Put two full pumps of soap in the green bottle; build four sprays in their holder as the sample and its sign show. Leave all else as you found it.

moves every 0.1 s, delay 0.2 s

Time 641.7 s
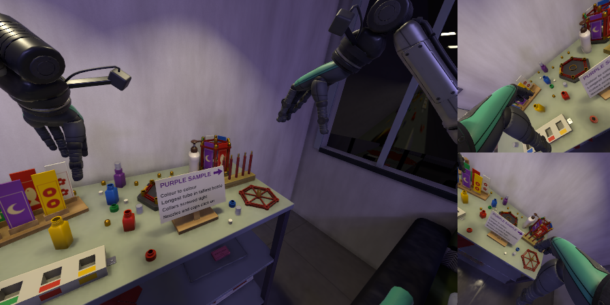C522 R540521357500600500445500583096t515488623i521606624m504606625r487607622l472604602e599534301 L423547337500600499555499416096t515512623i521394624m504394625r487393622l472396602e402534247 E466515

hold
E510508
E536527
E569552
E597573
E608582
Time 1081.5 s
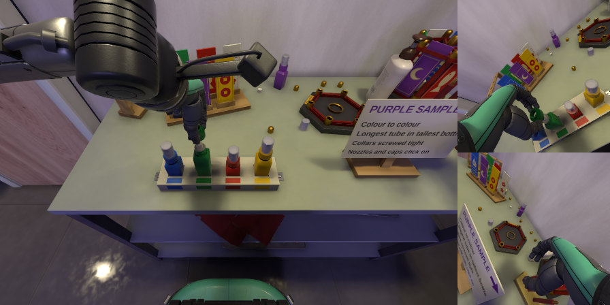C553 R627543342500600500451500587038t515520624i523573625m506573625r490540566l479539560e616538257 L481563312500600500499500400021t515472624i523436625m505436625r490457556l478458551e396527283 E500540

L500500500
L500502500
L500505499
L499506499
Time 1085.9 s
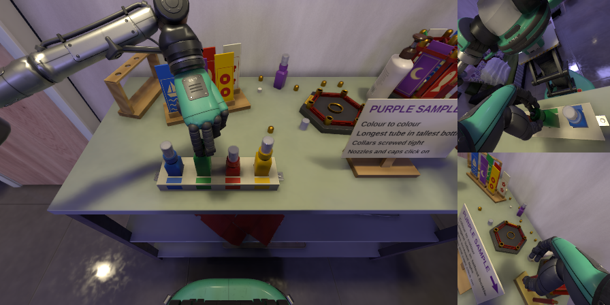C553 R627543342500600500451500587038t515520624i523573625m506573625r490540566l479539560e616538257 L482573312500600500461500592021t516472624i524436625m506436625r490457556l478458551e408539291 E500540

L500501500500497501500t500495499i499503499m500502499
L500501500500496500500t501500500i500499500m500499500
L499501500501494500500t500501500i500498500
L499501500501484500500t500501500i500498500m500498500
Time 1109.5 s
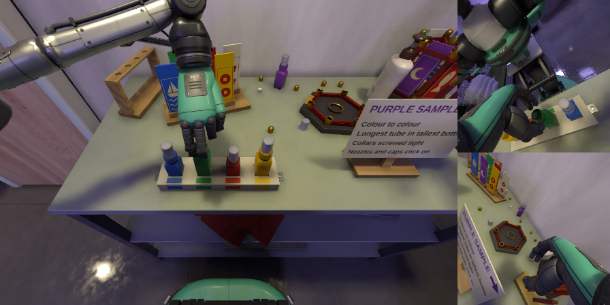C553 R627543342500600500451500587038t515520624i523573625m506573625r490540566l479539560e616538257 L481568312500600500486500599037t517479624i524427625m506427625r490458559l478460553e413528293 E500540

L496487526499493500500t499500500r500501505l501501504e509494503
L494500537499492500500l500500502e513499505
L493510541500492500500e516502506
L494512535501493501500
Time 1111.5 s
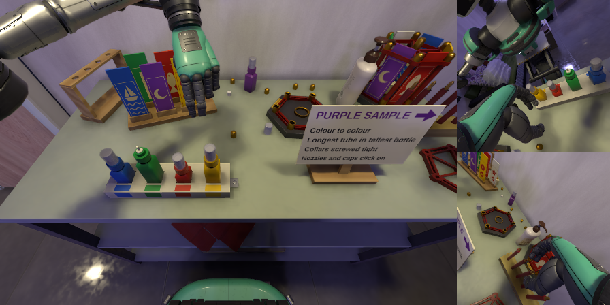C553 R627543342500600500451500587038t515520624i523573625m506573625r490540566l479539560e616538257 L477564333500600500470500596038t515480625i524427625m506427625r490460566l479461559e422526296 E500540

B508454500
B506464500
B504476500
B501489500
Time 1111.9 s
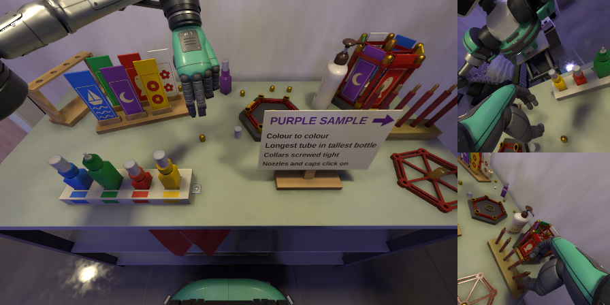C553 R627543342500600500451500587038t515520624i523573625m506573625r490540566l479539560e613538256 L477564333500600500470500596038t515480625i524427625m506427625r490460566l479461559e419525295 E500540

hold
hold
hold
hold
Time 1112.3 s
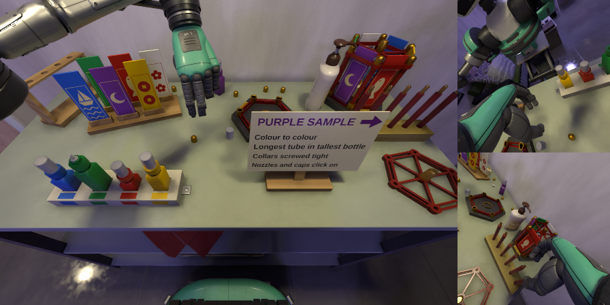C552 R627542342500600500451500587038t515520624i523573625m506573625r490540566l479539560e617538257 L477564333500600500470500595038t515480625i524427625m506427625r490460566l479461559e422526296 E500540

hold
hold
hold
hold
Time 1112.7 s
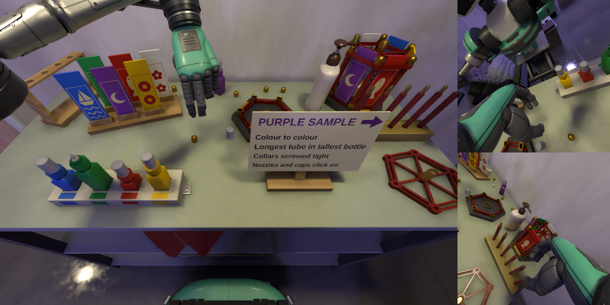C553 R627543342500600500451500587038t515520624i523573625m506573625r490540566l479539560e616538257 L477564333500600500470500596038t515480625i524427625m506427625r490460566l479461559e422525296 E500540

hold
L500502504500495500500t500498500i500501500m500502500
L499504509500489500500t500495500i500504500m500505500
L497505513500485500500
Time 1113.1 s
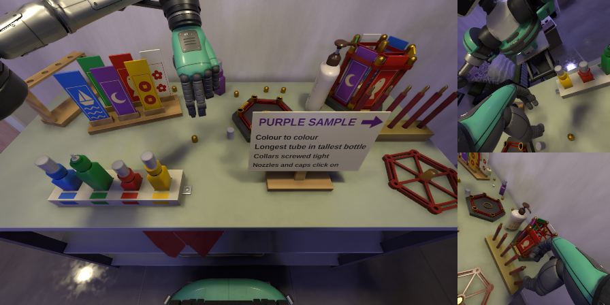C553 R627543342500600500451500587038t515520624i523573625m506573625r490540566l479539560e616538257 L477564334500600500468500595038t515480625i524427625m506427625r490460566l479461559e422526296 E500540

L497505515500483500500t500497499i500501500m500501499
L497506515500481500500t500488497i499505499m500505498r500499498l500500499
L498507515500481500500t500497500i500501500m500501500r500499500l501500500
L498507516500481500500t500491498i500504499m500505499r500500498l500500499
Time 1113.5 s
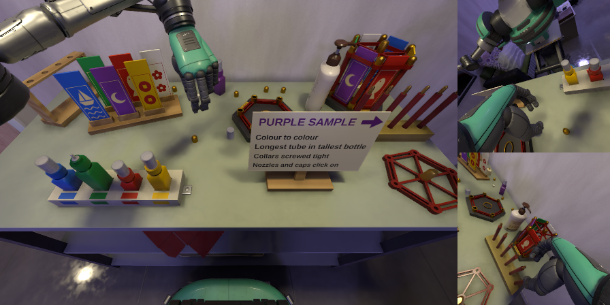C553 R627543342500600500451500587038t515520624i523573625m506573625r490540566l479539560e616538257 L476567340500600500446500584027t515473624i523431625m506431624r490460566l479461559e421527295 E500540

L497506516501481500500t500506502i501499501m500498502r500500501l500500501e494500498
L497506515501481500500t500506501m500498501e493499499
L497506515501482499500i500498501
L498506515500482499500
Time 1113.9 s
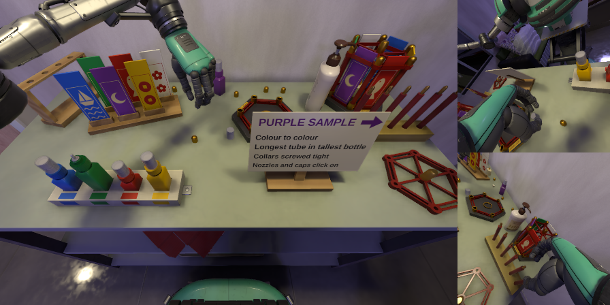C553 R627543342500600500451500587038t515520624i523573625m506573625r490540566l479539560e616538257 L475570347499600500424500565025t515472624i524432625m506432625r490460565l478461559e419528295 E500540

L498506516500481500500
L497506516500481500500
L497506515501481500500
L498506515501481500500
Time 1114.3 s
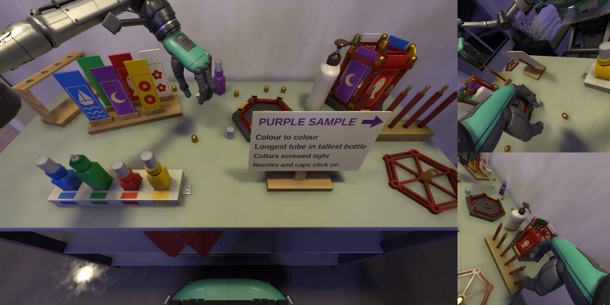C553 R627543342500600500451500587038t515520624i523573625m506573625r490540566l479539560e616538257 L474573354499600499409500542029t515475624i524431626m506431625r490460566l478461560e417530294 E500540

L498506515501482500500e494500498
L497506515500482499500e494499497
L497506515500481499500
L497507515501481500500
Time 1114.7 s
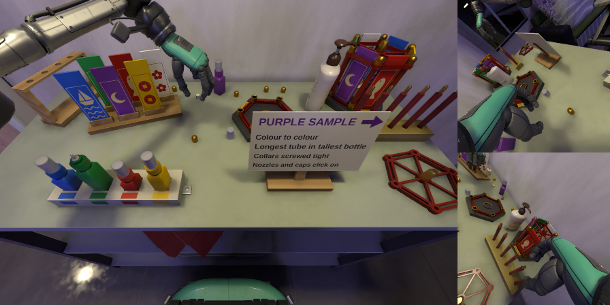C553 R627543342500600500451500587038t515520624i523573625m506573625r490540566l479539560e616538257 L474576360500600499401500515029t515475624i524431626m506431625r490460566l478461560e414531293 E500540

L498506515501481500500
L498506515500481500500
L498506515500482500500
L498506515501482500500
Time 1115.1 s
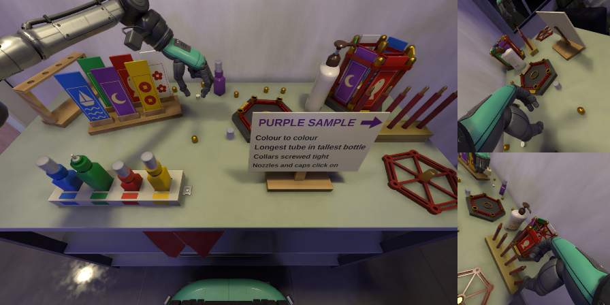C552 R627543342500600500451500587038t515520624i523573625m506573625r490540566l479539560e616538257 L473579367500600499401500487029t515475624i524431626m506431625r490460566l478461560e412532293 E500540

L498506515501481500500
L497507515500481500500e498496499
L497506516500481500500
L498506516501482500500
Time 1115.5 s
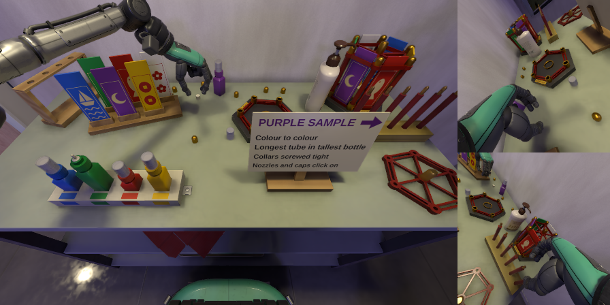C552 R627543342500600500451500587038t515520624i523573625m506573625r490540566l479539560e616538257 L472582374500600499408499460029t515475624i524431626m506431625r490460566l478461560e411531292 E500540

L498506515501482500500
L498506515500481500500
L498506516500481500500
L498506516501481500500
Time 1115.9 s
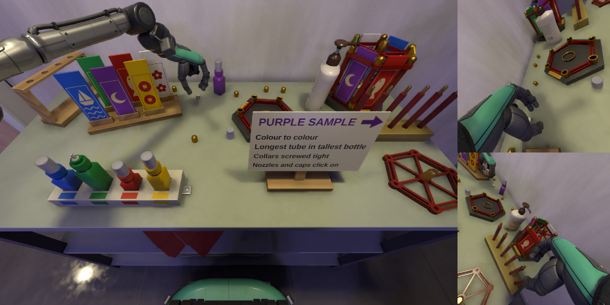C553 R627543342500600500451500587038t515520624i523573625m506573625r490540566l479539560e616538257 L471585380500600499423499436029t515475624i524431626m506431625r490460566l478461560e413530293 E500540

L497506515501481500500
L498506515501482500500e510494504
L498506515500482500500e513494504
L498506516500481500500e516496504
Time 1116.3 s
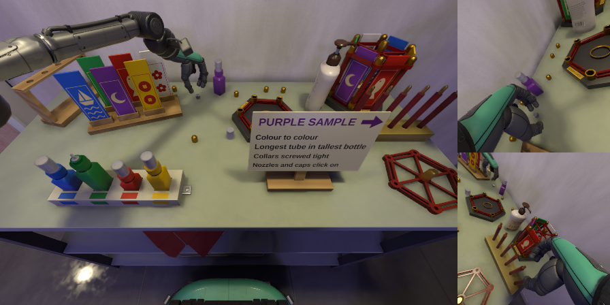C553 R627543342500600500451500587038t515520624i523573625m506573625r490540566l479539560e616538257 L470587387500600500444500417029t515475624i524431626m506431625r490460566l478461560e416529294 E500540

L498506516500481500500
L498507515500482500500
L498509513501483500500
L498512510501487500500
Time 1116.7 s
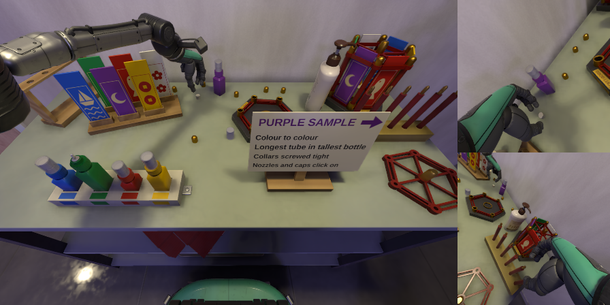C552 R627543342500600500451500587038t515520624i523573625m506573625r490540566l479539560e616538257 L469590394500600499468499405029t515475624i524431626m506431625r490460566l478461560e424528296 E500540

L498514507500492500500
L499510503500496500500
hold
hold
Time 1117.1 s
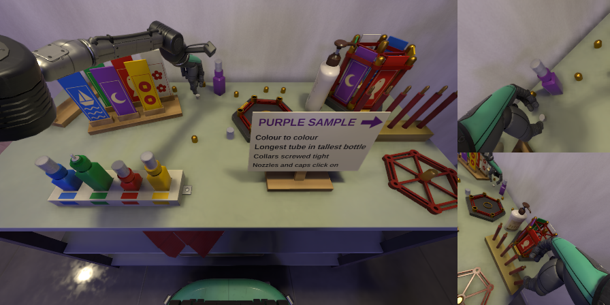C553 R627543342500600500451500587038t515520624i523573625m506573625r490540566l479539560e616538257 L468596397501600499482500402029t515475624i524431626m506431625r490460566l478461560e429531297 E500540

L500499500
hold
hold
L500507499t500497500i500502500m500502500
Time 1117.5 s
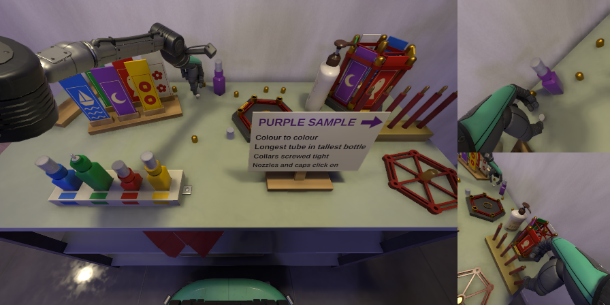C553 R627543342500600500451500587038t515520624i523573625m506573625r490540566l479539560e616538257 L468596397500600500482500402029t515475624i524431626m506431625r490460566l478461560e429531297 E500540

L500514499t500493499i500504499m500503499l501500499
L500517500t500498500i500502500m500502500l501500500
L500514500t500492498i500504499m500504499r500500499l500500499
L500507500501500501500t500502500i500499500m500500501r499500500l500500501
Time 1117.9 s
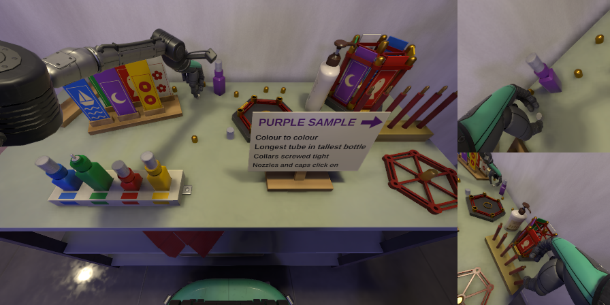C553 R627543342500600500451500587038t515520624i523573625m506573625r490540566l479539560e616538257 L468600397500600500482500402022t515471624i524434625m506434625r490460566l479461559e430534298 E500540

Li500499500m500499500
Lr500500501
Lt500502501
Lt500499500i500502500m500503500
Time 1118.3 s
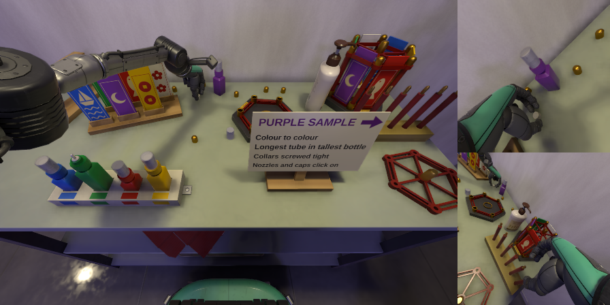C553 R627543342500600500451500587038t515520624i523573625m506573625r490540566l479539560e616538257 L468602397499600500482500402023t515472624i524434625m506434625r490460566l479461560e430535298 E500540

Lt500496500i500504500m500505500
L499500500t500495500
Li500504500m500505500
Lt500497500i500504500m500505500
Lt500497500i500504500m500505500
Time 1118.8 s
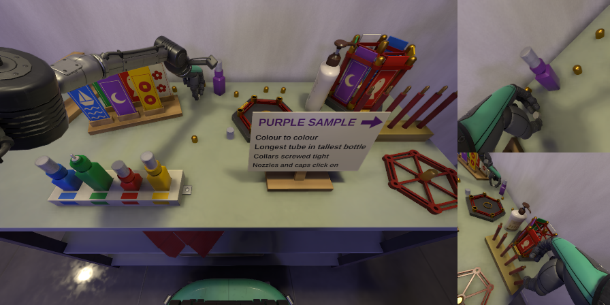C553 R627543342500600500451500587038t515520624i523573625m506573625r490540566l479539560e616538257 L468602397499600500482500402015t515468624i524438625m506438625r490460566l479461560e430535298 E500540

Lt500496500i500504500m500505500
Lt500501500i500504500m500503500
Li500505500m500499500
L500500499t500496499i500501500m500502499l500500499
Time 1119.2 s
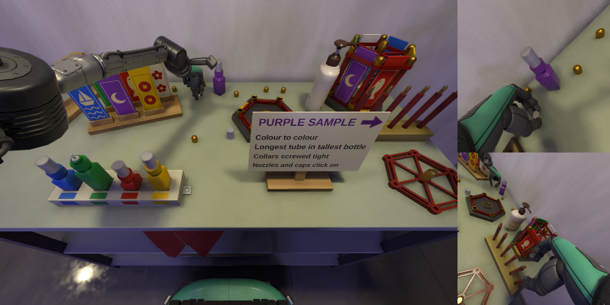C553 R627543342500600500451500587038t515520624i523573625m506573625r490540566l479539560e616538257 L468602397499600501482500402010t515467625i524442625m506443626r490460566l479461560e430535298 E500540

Lt500490497i499501499m500503498r500500498l500500498
Lt501490498i499500499r500500497l500500497
Lt501493499i499502499
Lm500504499r500500497l501500497
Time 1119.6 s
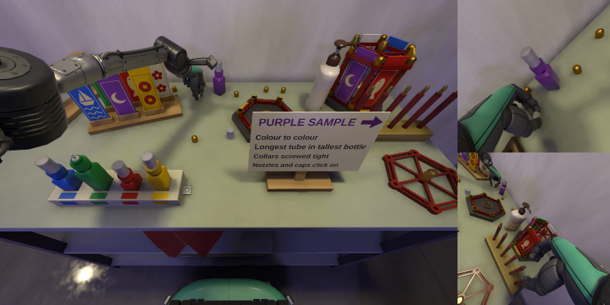C553 R627543342500600500451500587038t515520624i523573625m506573625r490540566l479539560e616538257 L468602397499600500482500402008t515466624i524442625m506443625r490460565l479461558e430535298 E500540

Lr500500497
Lt500494498l501499498
Lr500500497l500499498
L500498500
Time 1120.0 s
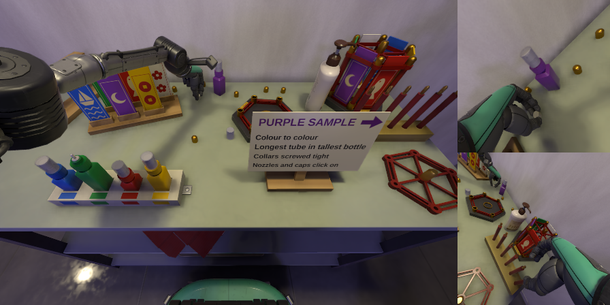C553 R627543342500600500451500587038t515520624i523573625m506573625r490540566l479539560e616538257 L468602397499600500482500402008t516466625i523442625m506443626r490460561l479460555e430535298 E500540

L500487498500501500500
L499475494500503500500r500499499l500499499e486481497
L497472483500509500500e472476494
L496476471500515500500e460479489
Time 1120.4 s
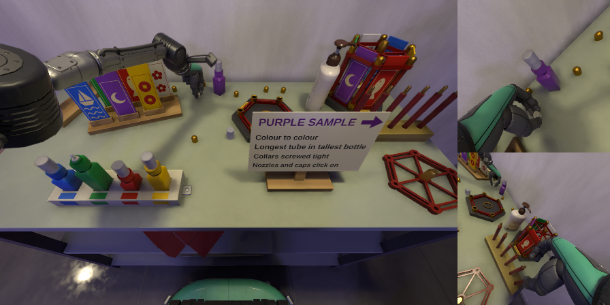C553 R627543342500600500451500587038t515520624i523573625m506573625r490540566l479539560e616538257 L468599396499600500481500402008t516466624i523442625m506443626r490460559l479460554e429533297 E500540

L496478465500519499500t500492498i500504499m500505498r499499499l500500499e457485486
L496478465499520499500r499499498e461488483
L495479465499520500500l500500498
L495480465499519500500r500499498
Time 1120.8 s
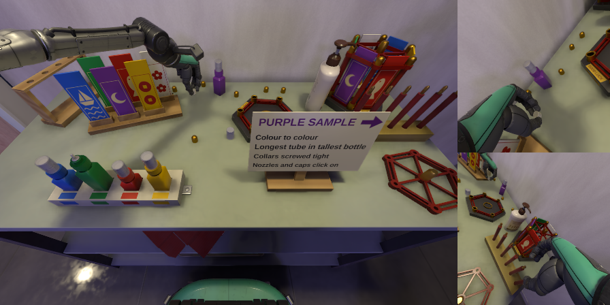C553 R627543342500600500451500587038t515520624i523573625m506573625r490540566l479539560e616538257 L467589385500600501460501409008t516466624i524442625m507443626r490458558l478459553e414524293 E500540

L493481465500519500500
L491481464500520500500
L489482464499520500500
L488483465499520500500e477499480
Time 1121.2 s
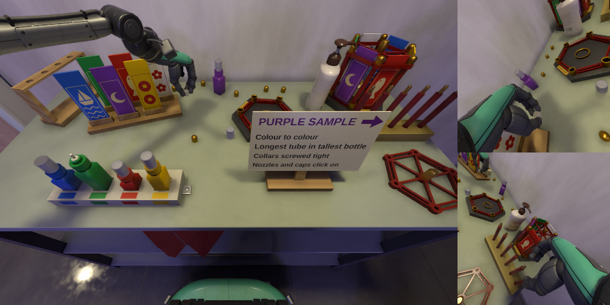C553 R627542342500600500451500587038t515520624i523573625m506573625r490540566l479539560e616538257 L463579368500600501433501426008t516466624i524442625m507443626r490458556l478459551e397522283 E500540

L487485466499520500500
L486485466499520500500
L485486465499520500500
L484486466499519500500
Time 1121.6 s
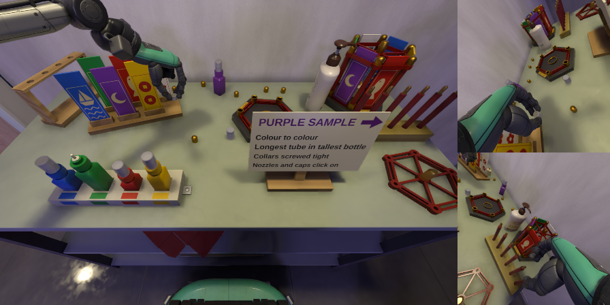C553 R627543342500600500451500587038t515520624i523573625m506573625r490540566l479539560e616538257 L458573353500600501415500448008t516466624i524442625m507443626r490457556l478459551e387522275 E500540

L483487466499519500500
L483487466499520500500
L482487466499520500500e488499482
L481488466499520500500
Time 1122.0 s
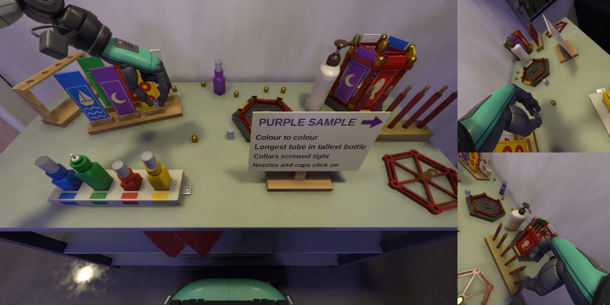C553 R627543342500600500451500587038t515520624i523573625m506573625r490540566l479539560e616538257 L451567339500600501403500474008t516466624i524442625m507443626r490457556l478459551e380524266 E500540

L480489467499520500500
L478490468499520500500
L476492469499519500500
L475494469499519501500
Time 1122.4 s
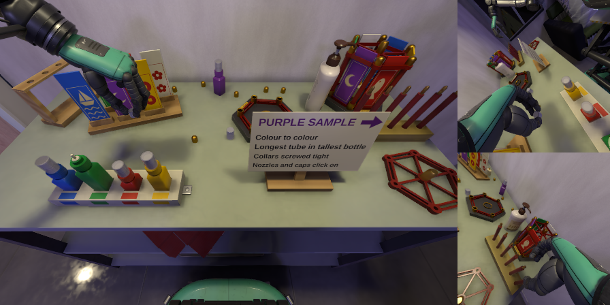C553 R627543342500600500451500587038t515520624i523573625m506573625r490540566l479539560e616538257 L442562325501600501400501503008t516466624i524442625m507443626r490457556l478459551e375525258 E500540

L474494470499520501500
L473495471499520500500
L472496471499519500500
L473498473499518501500
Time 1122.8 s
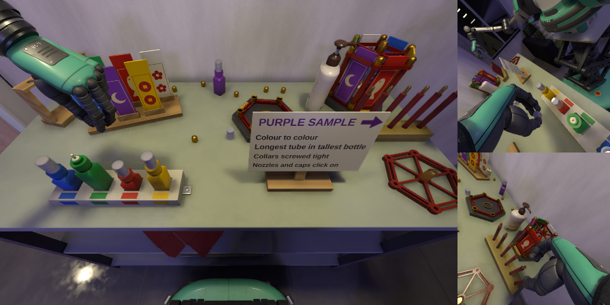C553 R627543342500600500451500587038t515520624i523573625m506573625r490540566l479539560e616538257 L431560312501600500405501531008t516466624i524442625m507443626r490457556l478459551e372526251 E500540

L480505480499514501500
L488511488499509500500m499506497
L494509495
hold
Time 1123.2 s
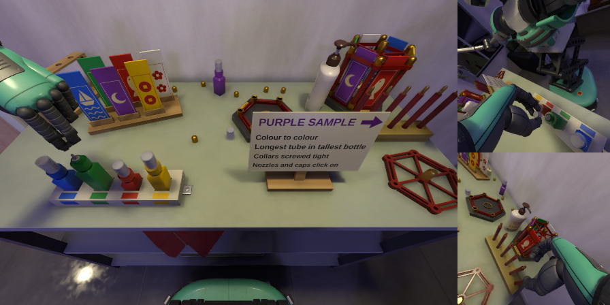C552 R627543342500600500451500587038t515520624i523573625m506573625r490540566l479539560e616538257 L423561304500600500412500548008t516466624i524442625m507443626r490457556l478459551e370528246 E500540

hold
hold
L500501500
L501503500501500500500
L501505499501500499500
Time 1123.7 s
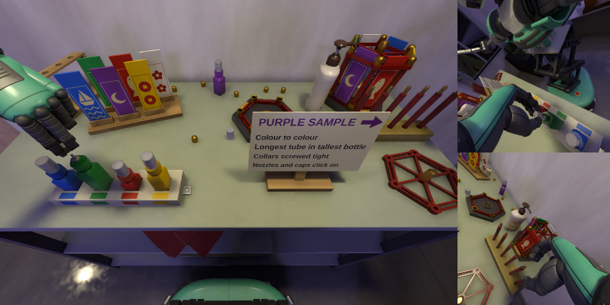C553 R627543342500600500451500587038t515520624i523573625m506573625r490540566l479539560e616538257 L422563303501600499413501550008t516466624i524442625m506444625r490457556l478459551e370528245 E500540

L501504499
L500503499
L500503500
L500503500
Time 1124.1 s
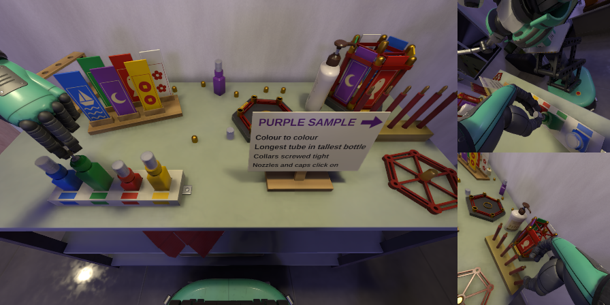C553 R627543342500600500451500587038t515520624i523573625m506573625r490540566l479539560e616538257 L423564303501600500413501550008t516466624i524442625m506444625r490457556l478459551e370529244 E500540

L501503500
L500503500
L500499500
hold
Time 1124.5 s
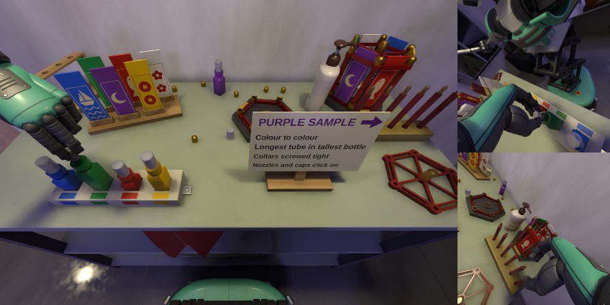C552 R627543342500600500451500587038t515520624i523573625m506573625r490540566l479539560e616538257 L423565303501600500413501550008t516466624i524443625m506444625r490457556l478459551e369529244 E500540

hold
Lm500504498
hold
hold
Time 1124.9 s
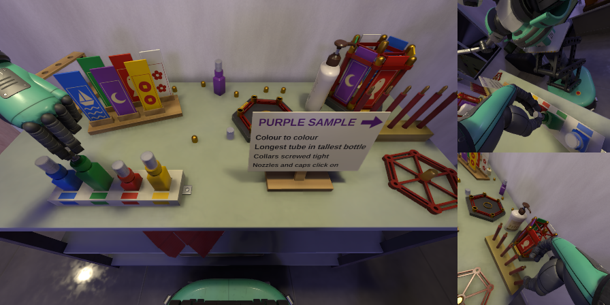C553 R627543342500600500451500587038t515520624i523573625m506573625r490540566l479539560e616538257 L423565303501600500413501550008t516466624i524443625m506444625r490457556l478459551e370529244 E500540

hold
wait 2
Lt500496499i499502499m500502499
Lt500499500i500501500m500501500
Lt500501500i500499500m500499500
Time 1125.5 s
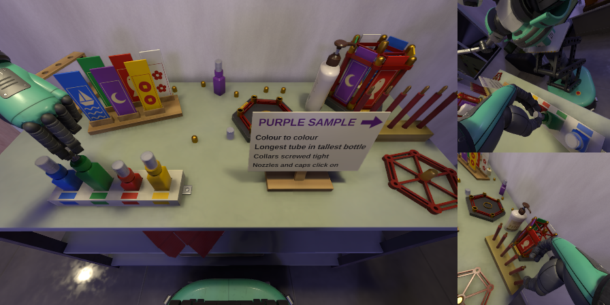C553 R627543342500600500451500587038t515520624i523573625m506573625r490540566l479539560e616538257 L423565303501600500413501550008t516466625i524442625m506443625r490457556l478459551e370529244 E500540

Lt500502500i500498500m500498500
Lt500502500i500497500m500497500
Lt500503500i500497500m500497500
Lt500504500i500494500m500493500r500501502l500500502
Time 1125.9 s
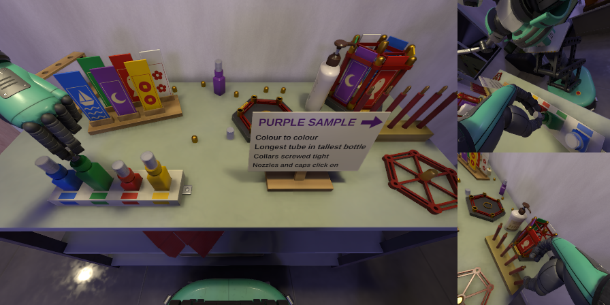C553 R627543342500600500451500587038t515520624i523573625m506573625r490540566l479539560e616538257 L423565303501600500413501550012t515468625i524440625m506441625r490457556l478459551e369529244 E500540

Lr500502506l500501503
Lm500496500l501502506
Lr500501503
L500497500r500500502l500500503
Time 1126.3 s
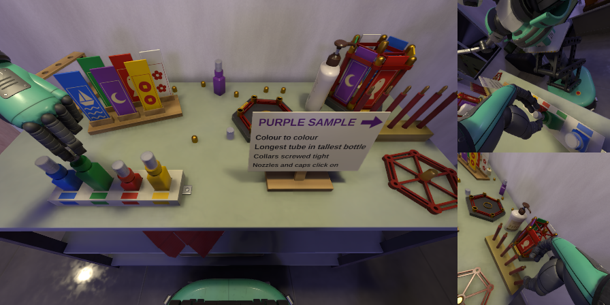C553 R627543342500600500451500587038t515520624i523573625m506573625r490540566l479539560e616538257 L423565303501600500413501550022t515472625i524435625m506435625r490459561l478460554e370529244 E500540

L500492499r500500502l500500502
L500488499r500499503l500500502
L500487500r500500502
L500491500r500500502
